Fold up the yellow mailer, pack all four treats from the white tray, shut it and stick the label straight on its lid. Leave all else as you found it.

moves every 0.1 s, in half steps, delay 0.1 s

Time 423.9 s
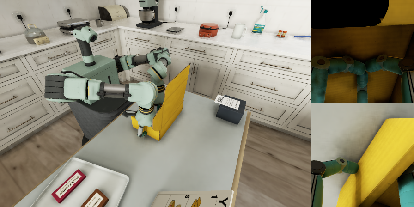C540 R489633356498600508554495584006t500485633i507507630m494507630e420566348 L508636387512598483599487495004t500513630i507501625m491495629e509585466

R501492496524500508500t500504497i501498499m497497500 L501462498t500486491i487503493m517510486
R500494497516500505500t500503498i502499500m496497501 L493420503t500485490i485505491m517510485
Rt500502499i503499501m497499501 L479386512495502496500t500486491i483507488
L460370518495508496500t500487492i482508486m516510485
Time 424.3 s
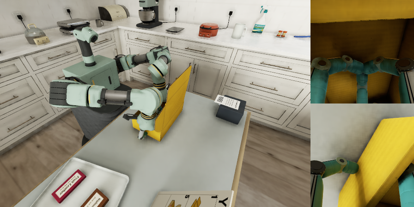C540 R490632355494598521554485583008t500485633i508507631m492507630e422570347 L508630386512598483599487496000t500508629i507498628m495497628e508582466

R495498504t500501499i503499501 L445386517495516494500t500502504i501497505m498499504
Rm498499501 L434412509493526490500t500499503i499499504m501501503
Rt500501499m498500501 L427442502491536489500t500498503i498499504m501501503
L425462498489540487500t500495500i496501501
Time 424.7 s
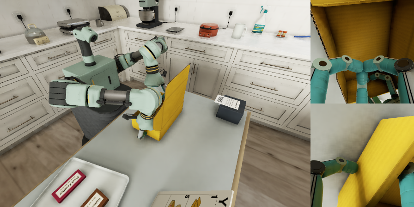C540 R489632356494597522554485583011t500484633i510507632m491507631e422570347 L500612388514596478597482486000t500509633i507497632m494496633e503570469

Ri500499500m500499500 L444478496493532490500t500497498i497501498m503502498
Rt500502499i499499499m501499499 Lt500496497i495502497m505503497
Rm502498499 Lm505504496
Ri499499499 Lt500496497
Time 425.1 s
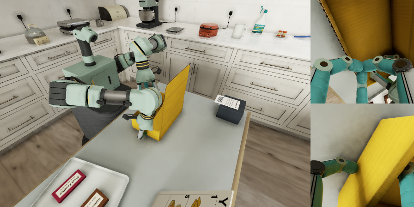C540 R489632355494597522554485583011t500484633i510508632m490507631e422570347 L491608387516595472593476471000t500508634i506497633m494496634e501567470

hold
Rm501499499 L496498502500502500500m505503497
R499496502m500499499 L493498503501504498500
Rt500502500 L481494499498512496500i496502497m504503497
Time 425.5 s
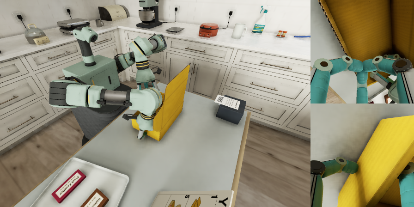C540 R489632355493597522554485583011t500484633i510508631m491507631e422570347 L491608387515595472592476470000t500508634i506497633m494496634e501567470

Rm500499500 L461488496494524491500
L447486489491534489500
Ri500499500m500499500 L442488481491540486500
Rt500501499i501499500 L449494468490542483500
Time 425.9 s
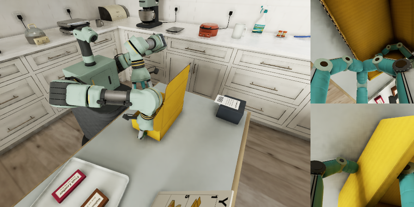C540 R489632355493597522554485583011t500484634i510508631m490507632e422570347 L485607386516593467586471459000t500508634i507497633m494496634e501566469

Rm499499500 L460498456490542480500i497502498
Ri501499500 L467504447491540479500
L475508440489540477500t500497497m503503497
L478510435489540477500
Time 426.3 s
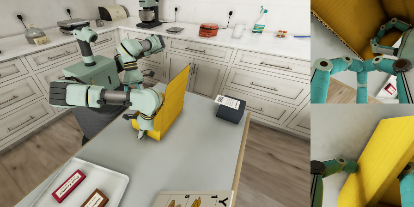C540 R489632355493597522554485583012t500484633i510508632m490507632e422570347 L478607378517589458570459442000t500508634i507497633m494496634e499567465

L482512433488540479500i497501498
L484516437490536480500
Rm500499500 L484524444490532480500
Ri500499500 L488532459492524484500
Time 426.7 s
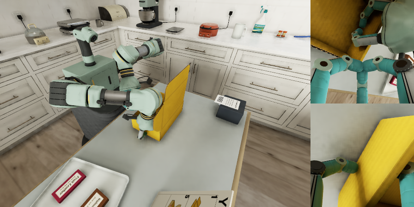C540 R489632355493597522554485583012t500484633i510508632m490507632e422570347 L475609366517584449550448431000t500508634i507497633m494497633e497569458

L492536477494516491500
L499536492i497501498
L501530498
Ri501499500 L502522501
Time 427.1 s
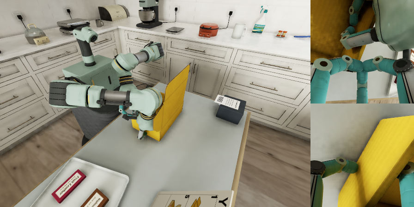C540 R489632355494597522554485583012t500484633i510508632m490507632e422570347 L474615362517582445541444428000t500508634i507497632m494497633e497574455

Rm499499500
hold
hold
R500498503499502502500m501499499
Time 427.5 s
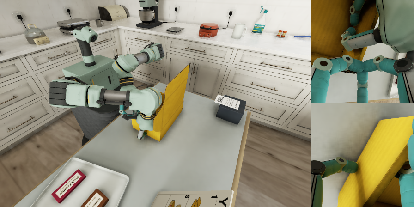C540 R489632355494597522554485583012t500484633i511508632m489507632e422570347 L474616362517581445540443429000t500509633i507499631m494497633e498575455

Ri500499499 Lt500497498
R499498502 L500508500499500504500i497499499
R498498499500498500500t500503499i500499500m500499500 L502508497495502511500
R497498498i500499500 L504510495491502516500
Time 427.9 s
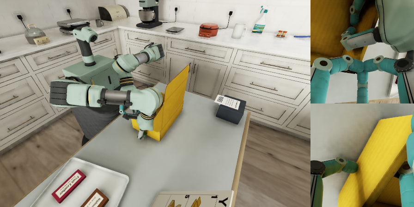C540 R489632355493597521555486583012t500484633i511507632m489507632e423570347 L474616361517581444541443429000t500509633i507499631m494497632e498575455

R497498498t500503498m501499499 L503512492491504516500m502502498
R497498498 L503516492493502513500
Rt500501499i501499500m499500500 L503522492
Rt500499499i503500500m497501500 L503526492
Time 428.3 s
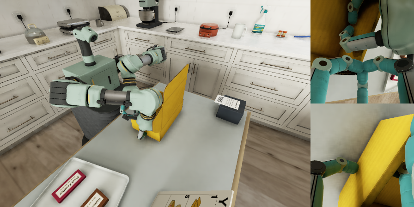C540 R489632355493597521554486583012t500485633i511507632m489507632e423570347 L474617360509579440544443431000t500509632i507498630m494497632e501579456

Ri503501501m496501501 L504528495i498499500
Ri503501501 L505530496
hold
Rt500498500i503501500m498501500
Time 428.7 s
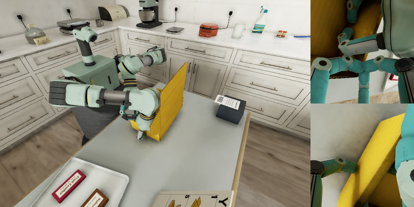C540 R489632355493597521554486583017t500483633i514508633m486508633e423570347 L474617360509579439544442431000t500509632i507498630m493500631e502581456

R502498501 Lt500497500m504499500
Rt500498500 L503526500
Rm499500500 Lm503498500
Lt500498500
Rt500501500
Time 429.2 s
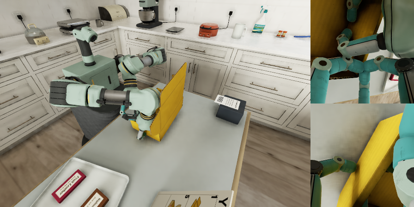C540 R489632355493597521554486583021t500481633i516509633m484509633e423570347 L475618359508579439544442431000t500509632i507499630m492500631e502581456

R500500503
hold
hold
Lt500498500m503497500
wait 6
R499498502
Lt500499500
hold
Rt500499500
Lm503496501
hold
Rt500501500
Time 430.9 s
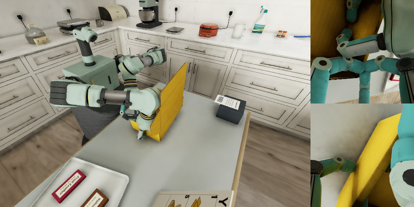C540 R489632355493597521554486583021t500481633i516509632m484509633e423570347 L475618360509579439544442431001t500510631i507499629m492501630e502582456

hold
Li497499502m502496501
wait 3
L502516501
L500510503
L499504504
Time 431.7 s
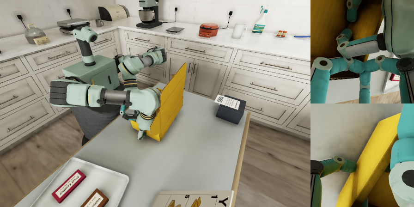C540 R489632355493597522554486583021t500481633i516509632m484509633e423570347 L475618360509579439544442431001t500511631i506499629m492501630e502581456

Ri501501500 L498498506
Rt500500499i500501500 L495492506i498499501m503496500
Ri499500500 L495486506
Ri500499500 L495482504
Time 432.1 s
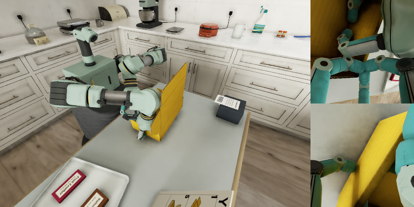C540 R489632355493597522554486583021t500482633i516510633m484509633e423570347 L475617360508579440545443431000t500511632i506499631m492499631e502581457

L495480504
Rt500500501 L496484502t500502501i500500501m499497501
L498490503t500501501i499500501m500498501
Li499500501
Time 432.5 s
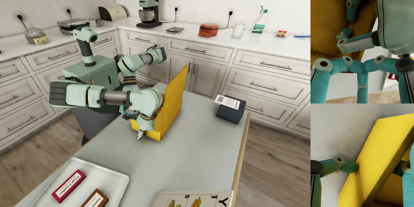C540 R489632355493597522554486583021t500481632i516509633m484509633e423570347 L474615360508580440544443431001t500510632i506498631m492496632e501579457

Lt500499500
Lt500498500m501500500
Lt500497500
Lt500499498i496502497m502500497
Lt500492492i487507488m511506489
Lt500486487i480512479m518510480
Lt500489491i484509485m514507487
L499496504t500495496i489505492m508503493
L500496507t500499499i495502497m503501498
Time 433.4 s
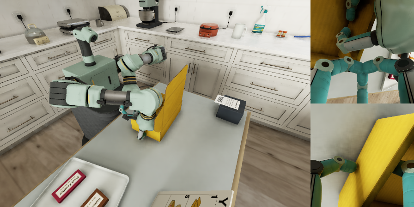C540 R489632355493597522554486583021t500481633i516509633m484509633e423570347 L474615360508580440545443431000t500508630i504498630m493496630e501579457

Lt500503501i499499500m498498501
hold
hold
L499498502t500499500i497501498m502501499
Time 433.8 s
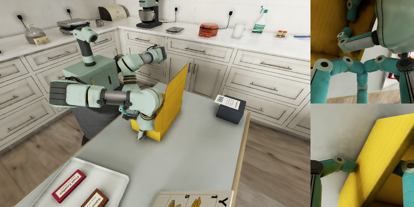C540 R489632355493597522554486583021t500481633i516509633m484509633e423570347 L474614361508580440545443431002t500511631i504497631m491495631e502579457

Lt500492495i488506490m511506491
Lt500486489i481510481m518510482
Rt500503500i498499500m502499500 Lt500486489i481510480m518509482
R499496502500498500500t500502499i498499499m502499499 L497498500t500491493i486507487m513506488
R500496500500496500500t500506496i492496495m509495495 L497498500500498500500t500495496i490504492m508503493
R498496499500494500500t500511492i486492489m514492489 L497498498t500500499i495501497m503501498
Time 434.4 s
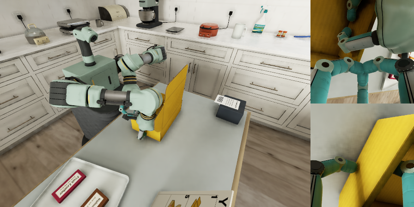C540 R489632355493597522554486583018t500483633i515508632m485509633e423570347 L474614361508580440545443431000t500508630i503498630m492497629e501579457

R498498496500492500500t500511492i486492489m514491488 L497498498500496500500t500504501i500498501m498498501
Rt500511494i490492493m510492493 L498498496500496500500i501498501
Ri492493494m508493494 L498498496500496500500
Rt500509495i493494495m507493495 L500498497500496500500t500495497i494502494m506503495
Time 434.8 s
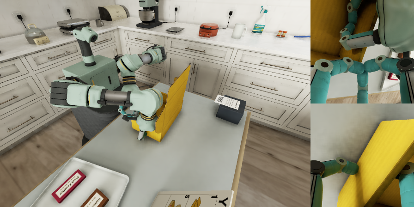C540 R489632354492597521550486585008t500485631i508507628m493507629e423570347 L474615360509580441546444431003t500512631i504497631m490495630e501578456

Rt500508495i495494495m505494495 L497498498t500487492i485507486m514508487
Rt500506496i497496497m503496497 L498500499t500483488i481510479m519510480
Rt500505497i498497498m501496498 L497504500t500489492i485507485m515507486
Rt500504498i499497499m500497499 L499508502t500493496i489505491m510505492
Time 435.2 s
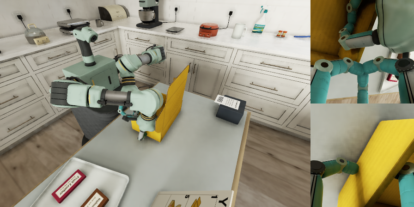C540 R489632354492597521550486585008t500485632i508507629m493507629e423570347 L474615359510580441547444432000t500508629i503497629m491496629e500578455

Rt500503498i500497499m499497499 L499512504t500498498i494502495m505503496
Ri500498499 L501512506t500502501i499499500m500500501
Rm499498500 L501512506t500504502i501497502m498498502
Rt500503498i500498499 L502508504500498500500m497498502
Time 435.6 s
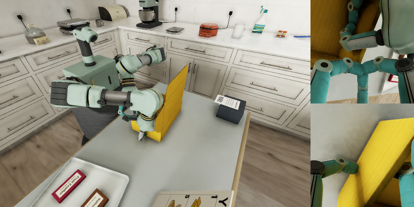C540 R489632354492597521550486585009t500485632i509507630m492507630e423570347 L474617359510580441547443432000t500509630i503497629m491496629e500579455

hold
Rm500498499 Lt500495497i496500497m504502497
Rt500505498i499497499m501497499 Lt500488492i489504489m512506490
Lt500485488i485507483m517509484
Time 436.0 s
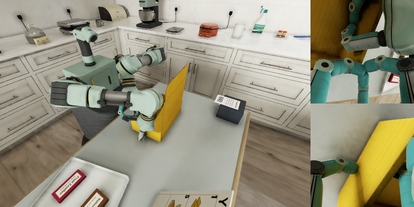C540 R489632354492597521550485585009t500485632i509507630m492507630e423570347 L474617359511580441547443433000t500510631i502498628m490496628e501579455

Lt500490492i489505489m512506490
Lt500496497i494502494m508503495
Rt500504498i499498499m500498499 Lt500500501i499499499m503501500
Rt500503499i500498500m500498500 Lt500504503i504496503m498498503
Rm499499500
R496496505t500502499i501498500
Ri501499500m499499501 Lt500499499i501496501m499499501
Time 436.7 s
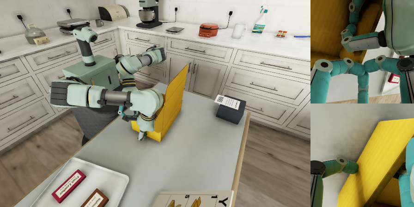C540 R489632354492597521550486585010t500485633i509507631m491507631e423570347 L474617359511580441547443433002t500512631i503498628m490496628e501579455

Rm498499501 Lt500491494i493501494m508504495
R499496504t500501499i502499500 Lt500484489i486505486m515508487
Lt500485489i486505485m515508486
R499496504t500501500 Lt500490493i490504490m511506491
Rt500502499i499499499m501499499 Lt500496498i494501495m507504496
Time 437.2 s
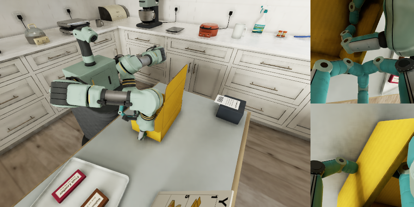C540 R489632354492597521550485585011t500484633i510507631m490507632e423570347 L474617359511580441547443433000t500508628i502497628m490496627e501579455

Rt500503498i498498498m502499498 Lt500500501i499498499m502501500
Lt500504503i504495503m497498504
hold
Rt500504499i498498499m502498499
Rt500504498 Lt500498499i501497501m500500501
Ri498498498m503498498 Lt500490494i493501494m508505495
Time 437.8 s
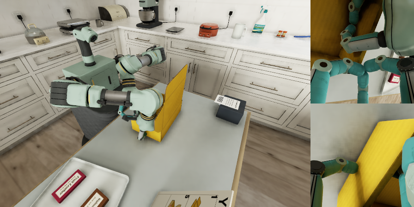C540 R489632354492597521550485585010t500484633i509507630m491507631e423570347 L474617359511580441547443433002t500512631i503497628m490496627e501579455

Rt500503499i499498499m502499499 Lt500484488i486505485m515509486
Ri499499499m500499499 Lt500486490m514508487
Rt500502499i500499500m499499500 Lt500491494i490503491m510506492
Lt500496499i494501496m506504497
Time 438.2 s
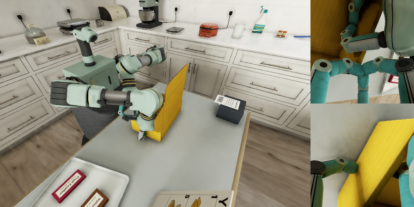C540 R489632354492597521550485585010t500484633i509507631m491507631e423570347 L474617359511580441547443433000t500507628i503496627m491496627e501579455

Ri501499500 Lt500500501i499498500m501501501
Lt500504503i503496503m497499504
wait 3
Lt500494496i496499496m505503497
Lt500487491i488504489m512507490
Lt500485488i485506484m516509485
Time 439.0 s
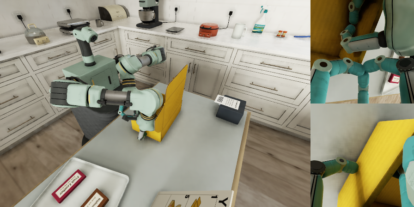C540 R489632354492597521550485585011t500484633i510508631m491507631e423570347 L474617359511580441547443433000t500510630i503497627m491497627e501579455

Lt500489492i488504489m512506490
Lt500495497i492502494m508504495
Lt500499500i497499498m503502499
Lt500503503i502496503m498499503
Lt500504503i503495503m497498504
hold
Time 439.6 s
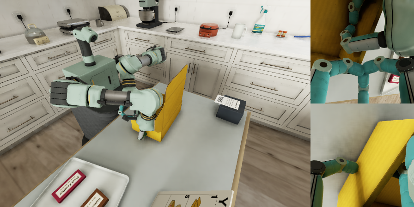C540 R489632354492597521550485585011t500484633i510508631m491507631e423570348 L474617359511580441547443433000t500510630i503497628m490497627e501579455

Lt500501501
Lt500493496i496500497m505503498
Lt500486491i488504489m512507490
Lt500484488i485506484m516509485
Lt500488492i488504489m512506490
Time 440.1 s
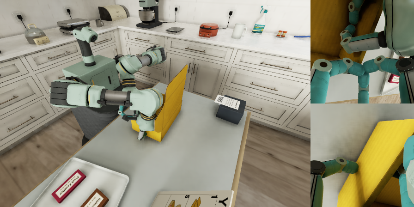C540 R489632354492597521550485585011t500484633i510508631m491507631e423570347 L474617359511580441547443433000t500509630i503497628m491497627e501579455

Lt500494497i492502494m508504495
Lt500499500i497500498m503501499
Lt500503502i502497502m498499503
Lt500504503i503496503m497498504
hold
Lt500501501
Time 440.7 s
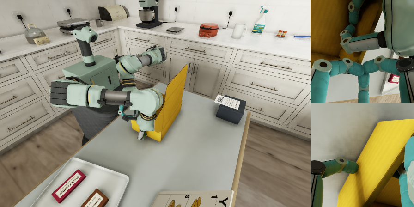C540 R489632354492597521550485585011t500484633i510508631m491507631e423570347 L474617359511580441547443433001t500510630i503497628m490497627e501579455

Lt500494496i495500497m505502498
Lt500487491i488504489m512506490
Lt500485488i485506484m515508485
Lt500489493i489503490m511506491
L498502503t500495497i493501494m507503495
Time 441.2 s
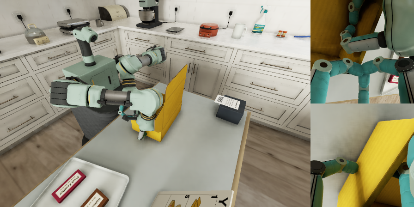C540 R489632354492597521550485585011t500484633i510508631m491507631e423570347 L474617359511580441547443433000t500507628i503496628m490498627e501579455

L498492503t500499501i498499499m502501500
L499486502t500503503i503496503m497498504
L500486497t500504503
L500488493
L500496493t500495497i493504495m507503495
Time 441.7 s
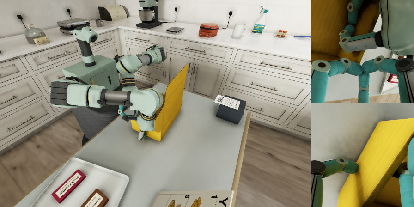C540 R489632354492597521550485585011t500484633i510508631m491507631e423570348 L474616359511580441548444432004t500510631i505493630m489497630e500578455

L499502494t500487491i485510486m517508486
L501510498500498500500t500484488i481513481m521511481
L502518501t500488491i485511485m518508485
L502522504t500493495i490509490m513505490
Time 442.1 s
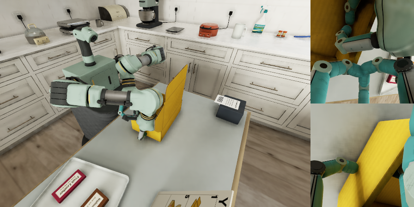C540 R489632354492597521550485585011t500484633i510508631m491507631e423570347 L474616358511580441548444433000t500506628i502495628m491499628e500579454

L504530505500500500500t500497498i495506495m509502495
L505538504t500501501i500502500m504499500
L506542502t500504503i505499503m499496503
Li506498504
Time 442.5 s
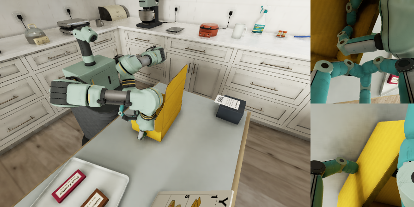C540 R489632355492597521550485585011t500484633i510508631m490507631e423570347 L474617358512579440547443433000t500508628i500497627m490501628e500580454

Rt500501499m500499500 Lm500494503
Rt500501500i500500501m501500500 Lm501494503
Rt500499500i501501500m499501500 Lt500496499i505496508m506499498
Rt500499500 Li504496509m506501498
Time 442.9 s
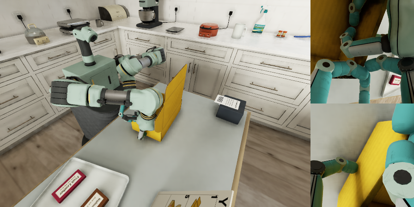C540 R489632355492597521550485585011t500484633i510507631m490507631e423570348 L475619358512579440547443433002t500513631i499501621m487497631e501581455

Li504497509m507501498
Rt500498500i502501500m498501500 Lt500495500i503497509
Lt500494499m507501497
Li503497508
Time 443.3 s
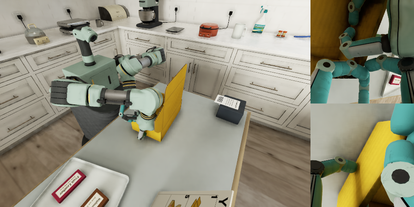C540 R489632355492597521550485585014t500482633i511508631m489508631e423570348 L475619358512579440547442433002t500513631i499501622m488497632e501581455

Rt500500499m498500500 Lm508501497
Ri502500501m498500501 Li503498508
Rt500501499m498500501 Li502498508
Rt500501500i502500501m498500501 Lm507501496
Lm508501496
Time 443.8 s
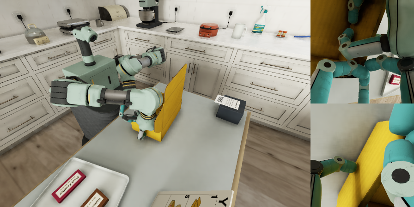C540 R489632355492597521550485585018t500482633i514509632m486509632e423570348 L474619358512579440547442433002t500513632i499502623m488497633e501581455

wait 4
R500500497t500501500
hold
hold
R501500498
hold
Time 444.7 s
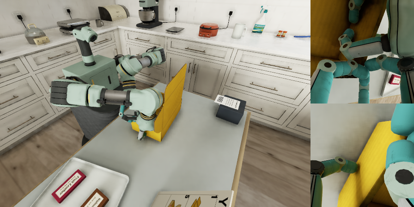C540 R489632354492597521550485585018t500483633i514509632m485509632e423571348 L474619358511579440547442433002t500513632i498502623m488497633e501581455

hold
R500500500
Rt500498500i502501500m498501500
hold
Rt500498500
hold
R500500503
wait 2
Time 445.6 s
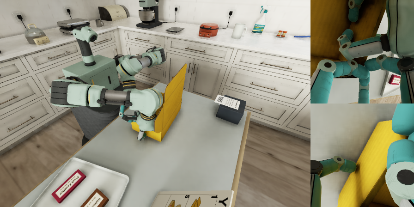C540 R489632354492597521550485585022t500481633i516510632m483510632e424571348 L475619358512579440547442433002t500513632i498502623m488497633e501581455

R502498501
hold
hold
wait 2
L504532498
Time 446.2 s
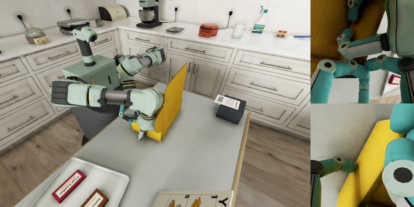C540 R489632355492597521550485585022t500481633i516510632m483510632e424571348 L475619358512579440547442433002t500513632i498502623m488497633e501581455

L506536499
hold
hold
L504526498
L502516497
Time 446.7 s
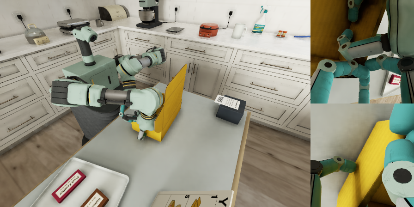C540 R489632355492597521550485585022t500481633i516510632m483510632e424571348 L475619359512579439547442434003t500513632i498502623m488498633e501581455

L501504496
L498494496
L497488498
L496480499
